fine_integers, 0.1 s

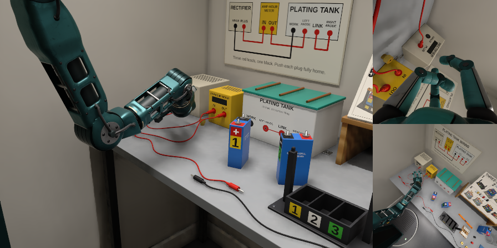R 605 158 116, 70 70 -14, 2 18 98, 30, tips 0 30 107, 18 10 153, -17 10 152. Base. Camera -183 -644 437, 67 66 -35, 70 -71 0
60460,15791,11557,6624,19061,15840,2968,0,2954,10652,1751,1011,15256,-1702,983,15247,0,0,0

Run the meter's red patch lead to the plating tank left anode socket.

60134,16916,11117,10969,17889,16813,2947,0,2953,10631,1734,1017,15260,-1688,990,15251,-4,0,1
